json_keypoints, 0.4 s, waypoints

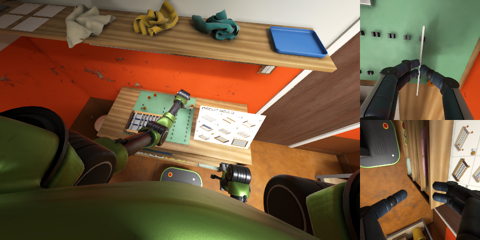R 187 -223 971, 38 0 -93, 93 -1 38, 45, tips 0 -32 130, 12 31 130, -12 30 130. L 679 78 886, 1 0 -100, 100 0 1, 0, tips 0 7 145, 12 -8 146, -12 -8 146. Base. Camera 95 11 1754, 45 8 -89, 18 -98 0
{"right": {"points": [141.5, -222.9, 1082.2, 156.7, -223.0, 958.8, 217.1, -223.4, 983.5], "thumb": [0.0, -31.9, 129.7], "index": [11.5, 30.6, 130.3], "middle": [-11.5, 30.2, 130.3]}, "left": {"points": [678.4, 78.4, 1006.5, 689.3, 77.9, 886.5, 669.3, 78.0, 886.4], "thumb": [0.0, 7.3, 144.9], "index": [11.5, -8.1, 146.1], "middle": [-11.5, -7.9, 146.2]}, "base": [0.0, 0.0, 0.000]}

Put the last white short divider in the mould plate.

{"right": {"points": [141.1, -222.6, 1082.3, 156.4, -222.9, 958.9, 216.7, -223.3, 983.5], "thumb": [0.0, -31.9, 128.9], "index": [11.5, 30.4, 130.2], "middle": [-11.5, 30.2, 130.2]}, "left": {"points": [644.3, 142.6, 1051.8, 652.9, 144.5, 931.7, 633.7, 139.0, 931.9], "thumb": [0.0, -2.4, 140.3], "index": [11.5, 0.1, 143.0], "middle": [-11.5, 0.2, 142.7]}, "base": [0.0, -0.1, 0.000]}
